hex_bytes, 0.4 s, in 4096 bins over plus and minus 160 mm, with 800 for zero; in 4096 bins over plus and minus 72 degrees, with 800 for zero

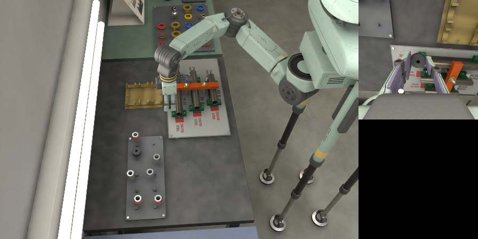R -46 1066 881, -1 100 -1, -12 1 99, 35. Base. Camera 1165, -1 80 60, 100 1 0

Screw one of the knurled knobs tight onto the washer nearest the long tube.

586B7271E7FB804845FFF800800800
